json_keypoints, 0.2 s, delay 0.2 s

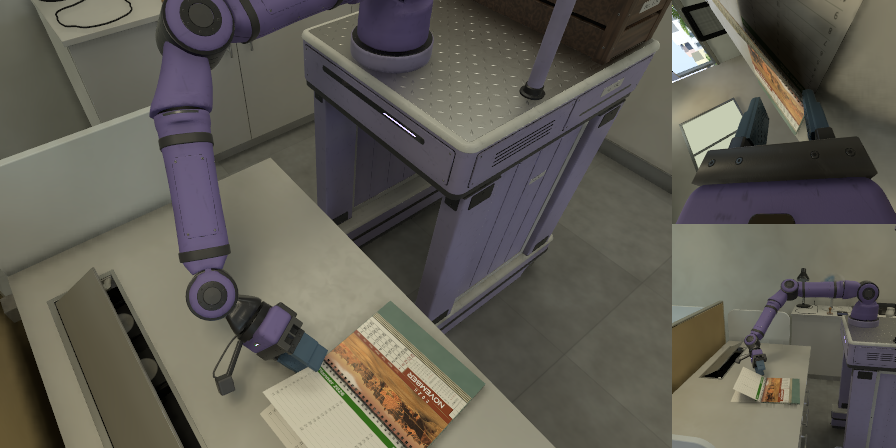R 784 385 47, -43 74 -51, 23 -46 -86, 44. Camera 951 673 761, -40 -52 -75, -80 60 1
{"arm": {"points": [835.4, 296.3, 108.3, 776.7, 400.2, 74.1, 791.3, 370.6, 19.1]}}

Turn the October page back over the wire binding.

{"arm": {"points": [825.4, 298.0, 133.0, 771.5, 399.1, 86.3, 794.3, 371.2, 38.2]}}
